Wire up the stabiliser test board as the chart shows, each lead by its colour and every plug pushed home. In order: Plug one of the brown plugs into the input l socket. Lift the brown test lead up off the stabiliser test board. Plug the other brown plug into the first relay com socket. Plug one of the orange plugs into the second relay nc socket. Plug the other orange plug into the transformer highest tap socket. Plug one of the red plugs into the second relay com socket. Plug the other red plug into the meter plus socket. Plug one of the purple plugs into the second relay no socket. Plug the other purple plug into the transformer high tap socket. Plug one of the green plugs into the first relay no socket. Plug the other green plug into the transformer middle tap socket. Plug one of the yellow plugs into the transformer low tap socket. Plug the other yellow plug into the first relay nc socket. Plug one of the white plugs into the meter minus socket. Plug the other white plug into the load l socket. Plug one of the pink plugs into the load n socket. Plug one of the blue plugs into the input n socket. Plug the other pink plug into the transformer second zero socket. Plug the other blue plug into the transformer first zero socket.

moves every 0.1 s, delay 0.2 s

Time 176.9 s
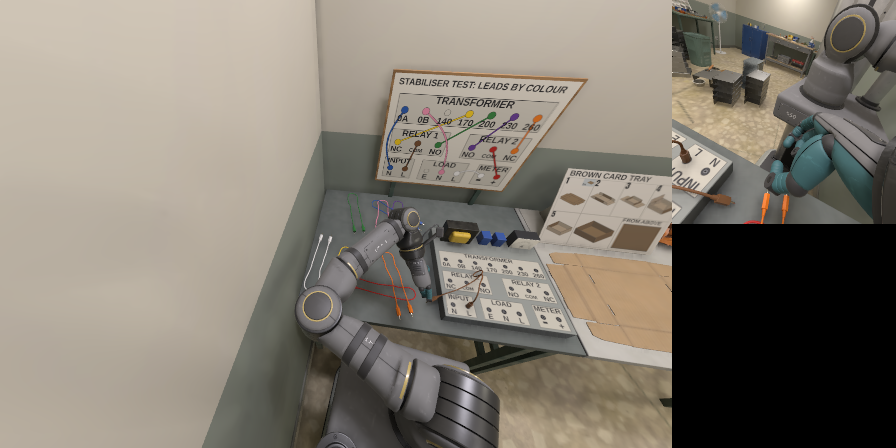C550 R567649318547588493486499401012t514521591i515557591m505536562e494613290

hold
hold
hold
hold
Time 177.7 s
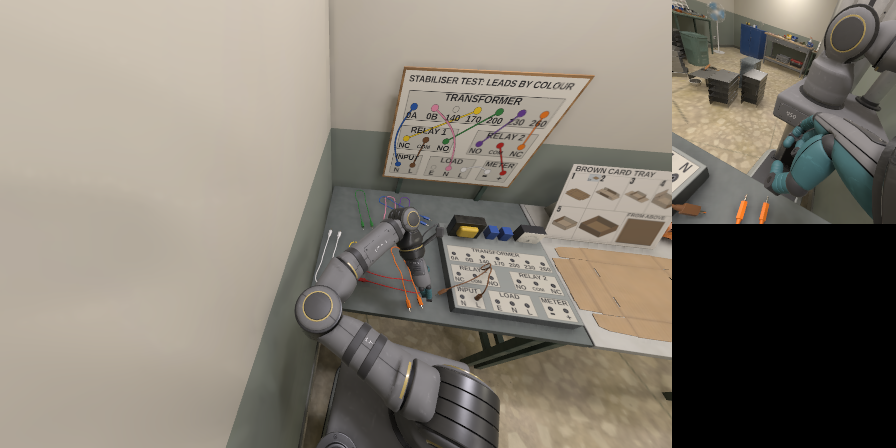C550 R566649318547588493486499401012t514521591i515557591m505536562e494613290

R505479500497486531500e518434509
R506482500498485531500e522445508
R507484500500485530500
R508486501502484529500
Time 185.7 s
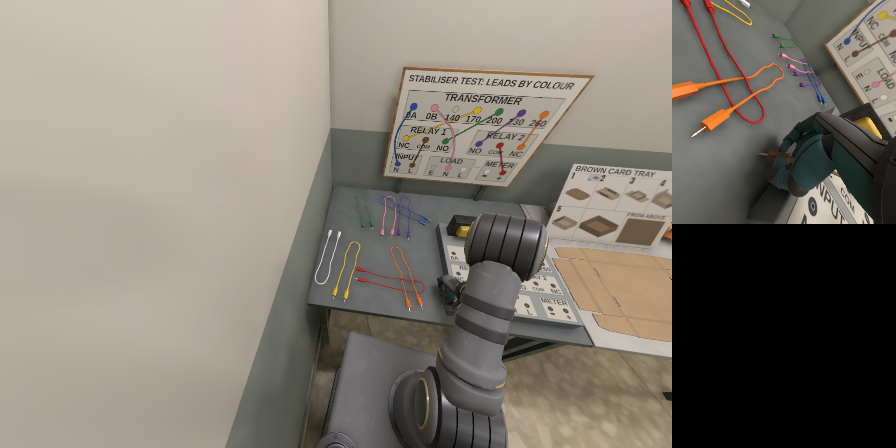C550 R593686331505600500488500599002t514527590i516547592m505537558e563568300

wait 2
Rm500501499
R500497500
R501486500
R502473501500501499500
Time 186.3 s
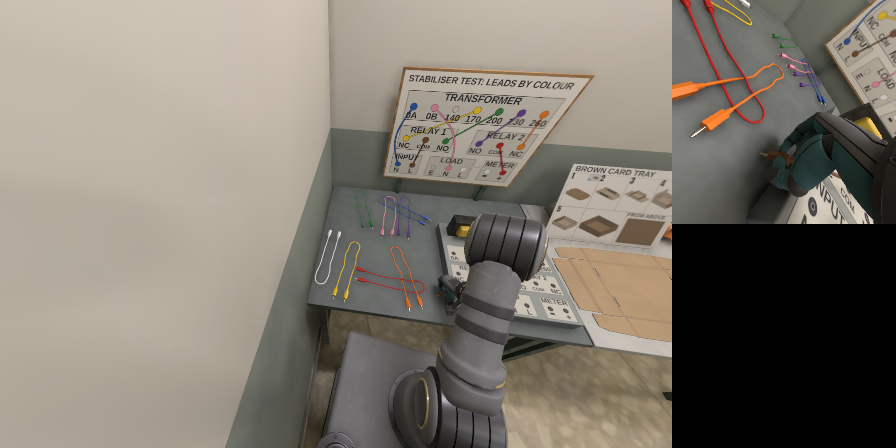C550 R593686331505600500488500599002t514527591i515547592m505537554e563568300

R504458502500502496500
R505448503501504492500
R507440503501507487500
R507441503501509484500
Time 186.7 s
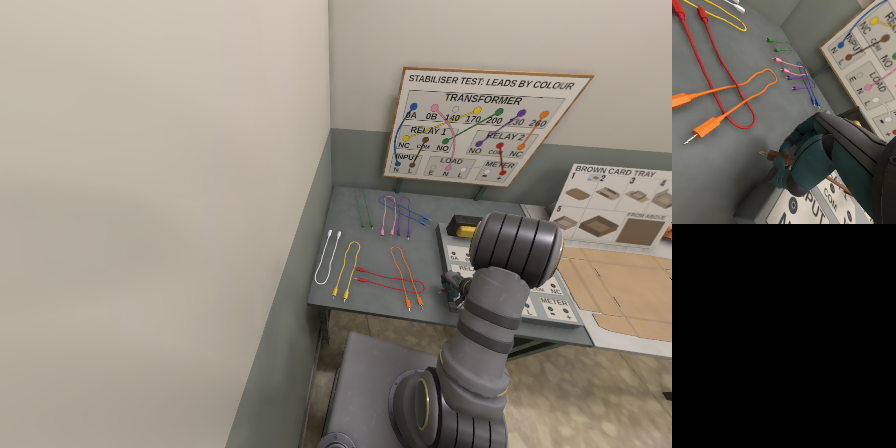C550 R594677332507600501489500599002t515527591i515547592m505537553e561562294

R506456503500507487500
R504474502499504492500
R503485502499502495500
R503489502500502496500
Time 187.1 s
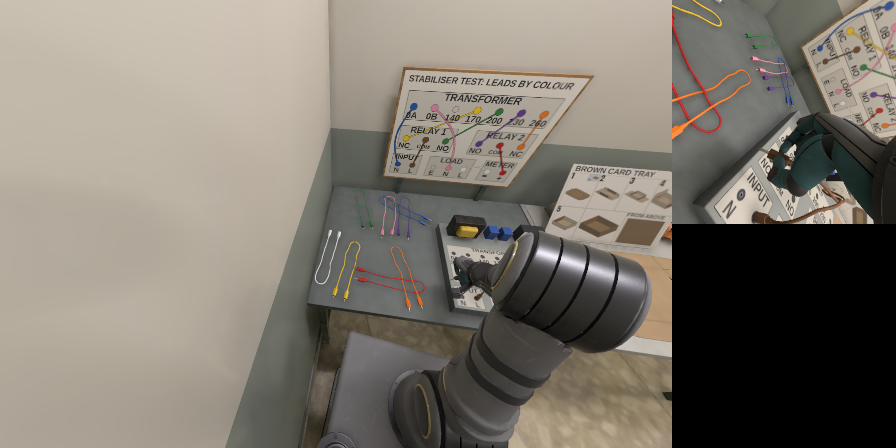C550 R597657333524597501498500600002t515527591i515547592m505537553e554549274

R502489502500502496500
R502489502500502496500
R502489501500502496500
R503489501500502496500
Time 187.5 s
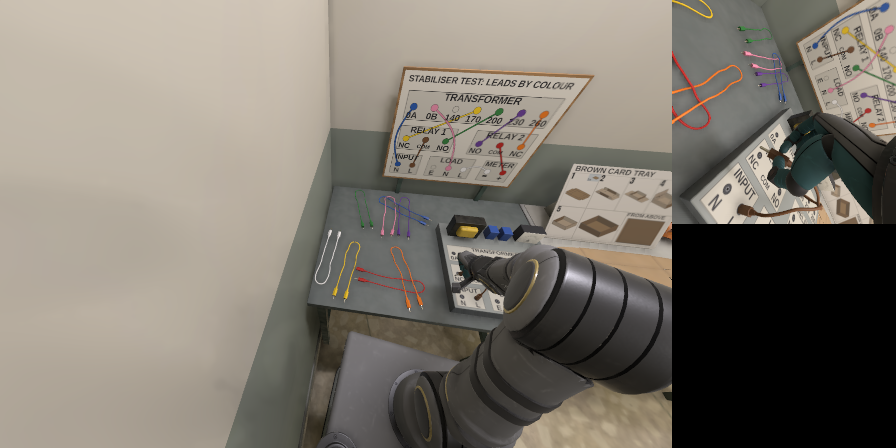C550 R598652333529596499501500600002t515527591i515547592m505537553e553548268

R503489501500502496500
R503489502500502496500
R503489502500502496500
R503488502500502496500
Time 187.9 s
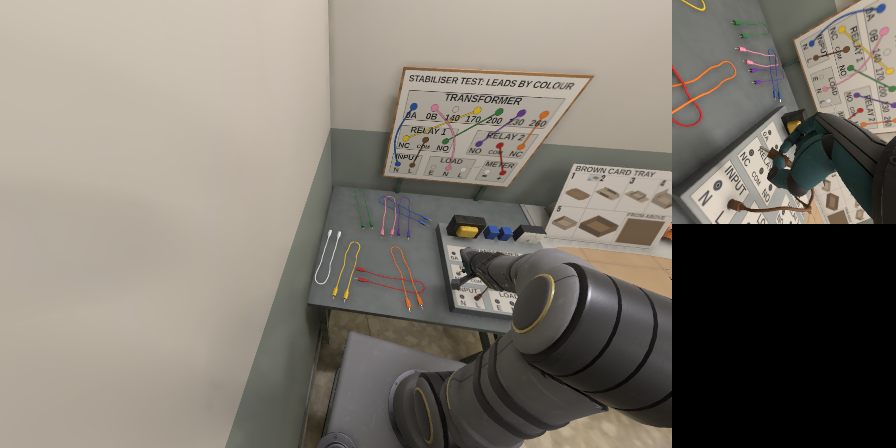C550 R599648334534594499504500600002t515527591i515547592m505537553e552547264

R503491501499502496500e495499495
R503492501499502496500e491499500
R504491502499502496500e487500502
R505489503500503495500e484500503
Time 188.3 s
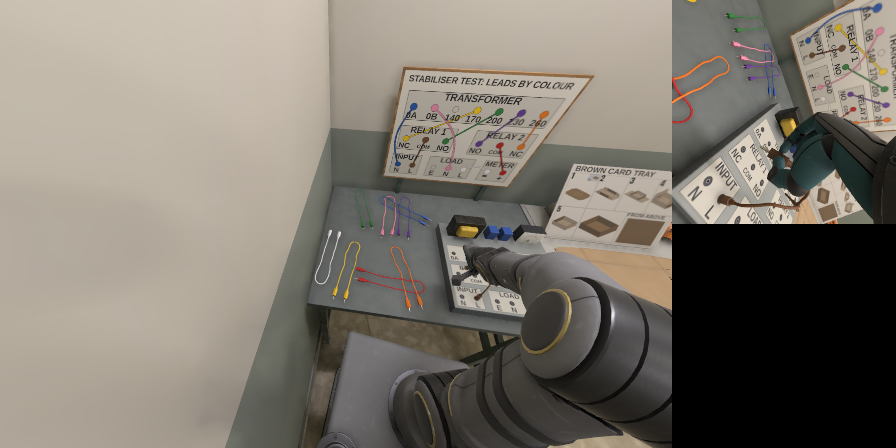C550 R600644334538592497506500600002t515527591i515547592m505537553e552546261

R505489502501503494500e480500505
R504489502501503494500e477500505
R505486502502503493500e476500504
R506483503502503493500e480500502
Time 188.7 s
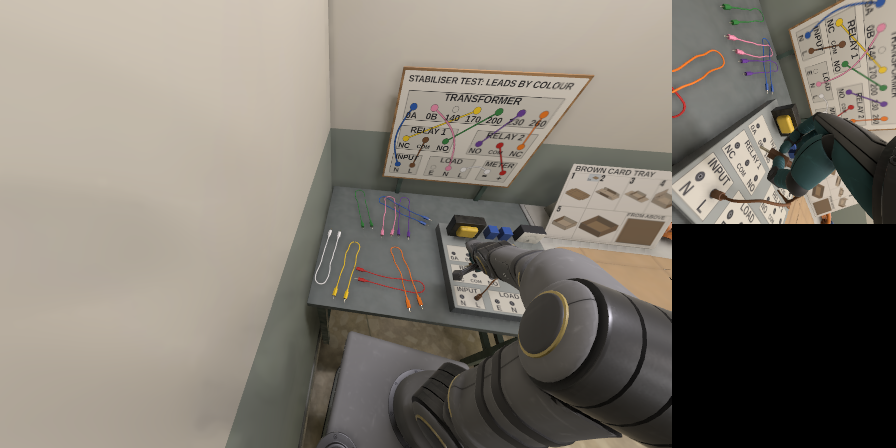C550 R601642335541591494509503600002t515527591i515547592m505537553e551546261

R506487503500502495500e486501502
R505489503499502496500e489501502
R505490503499502496500e490501502
R505490503500502495500e490501502
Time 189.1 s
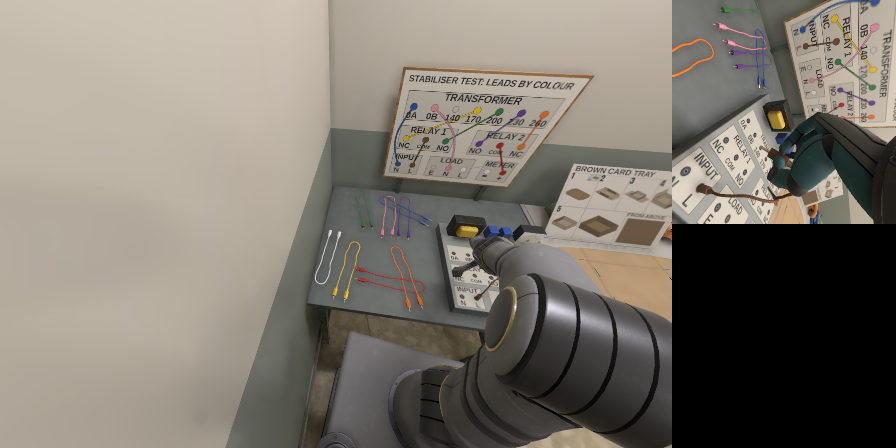C550 R603637335548588494512500599002t515527591i515547592m505537553e544546262

R507491503500503495500e489502506
R513495506499503493500
R519502509498505491500
R523509510498505490500
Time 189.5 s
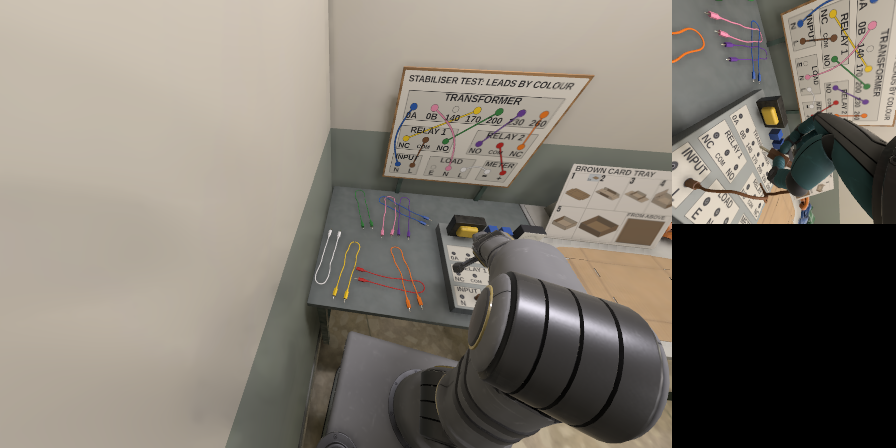C550 R605633336552585492515500599002t515527591i515547592m505537553e541547263

R523512511498505490500
R522517510498505489500
R520529510497507488500
R519541509496508486500
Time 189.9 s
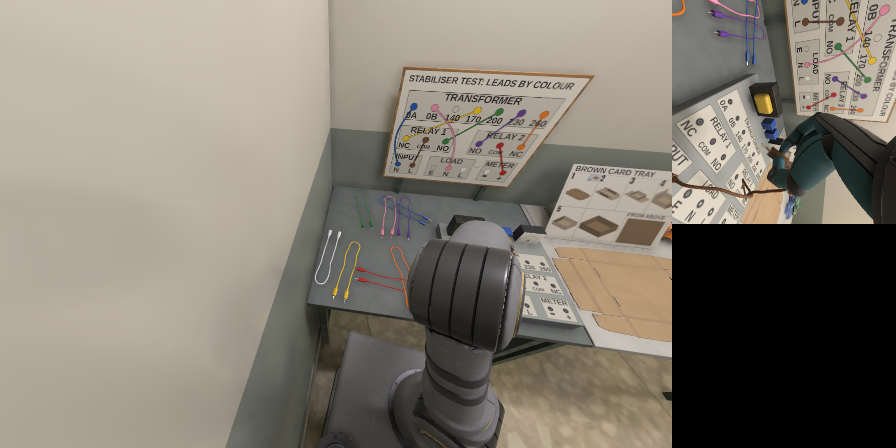C550 R613635339561578487521500598002t515527591i515547592m505537553e531553278

R517550508496508486500e461595557
R515554507496507486500e467603542
R512553505497505489500e479595527
R510548504498503492500e489578514
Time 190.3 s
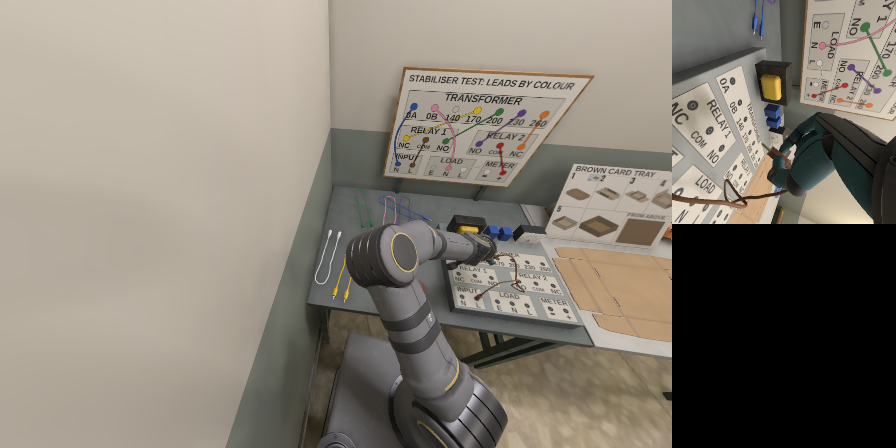C550 R620648342571566477530501595002t515527591i515547592m505537553e518578300

R507539503e495558506
R504531502
R502520501e498528499
R501510500e499515499
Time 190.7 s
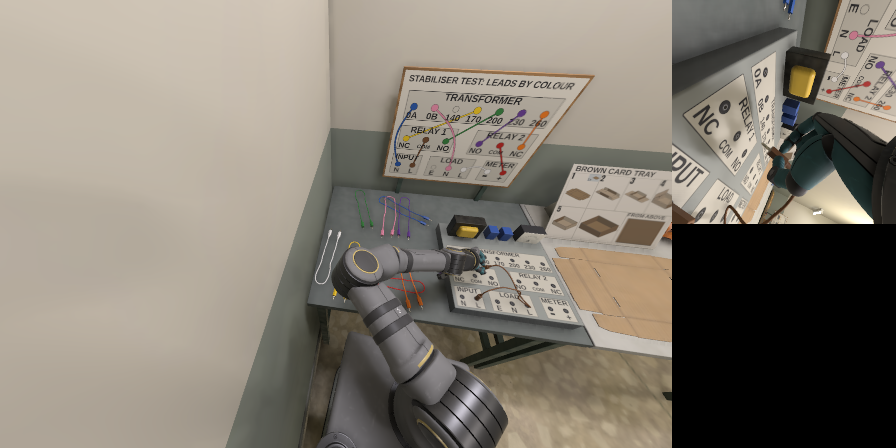C550 R624665344577557471535500594002t515527591i515547592m505537553e512607307

Re499506499
hold
hold
hold
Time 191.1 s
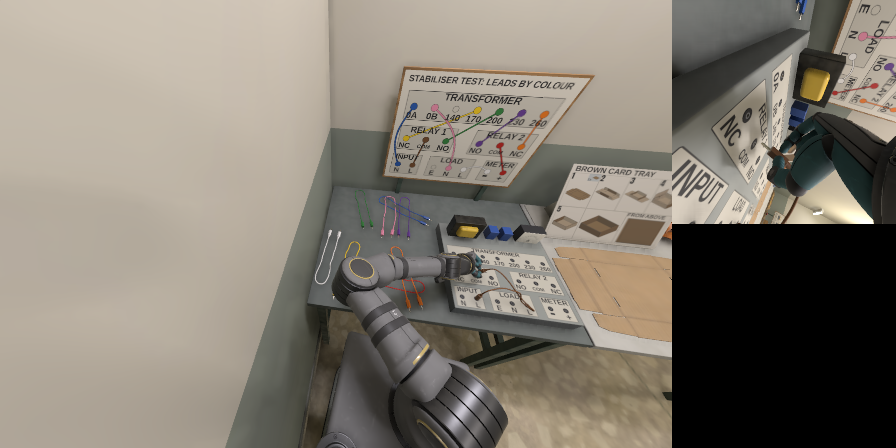C550 R624671344577557471535500594002t515527591i515547592m505537553e512614307

R503500500
R505501499
R505504499
R503506499
R501506500
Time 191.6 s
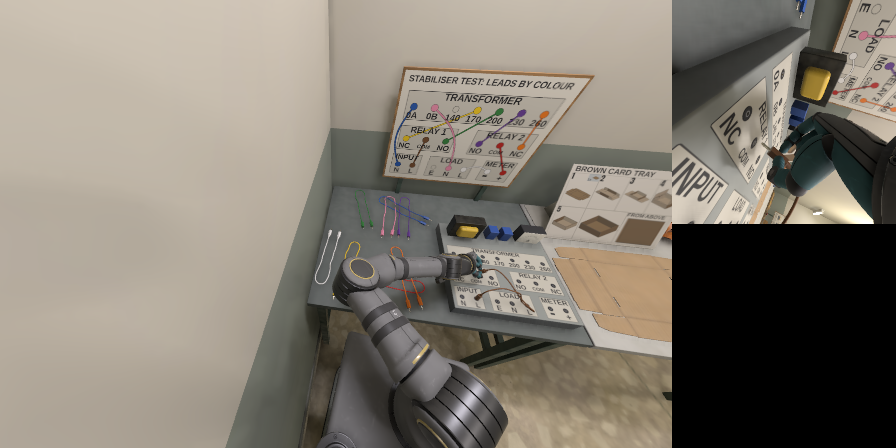C550 R625671344577557471535500594002t515527591i515547592m505537553e512615307

R500505501
R501504501
R502503500
R502503500
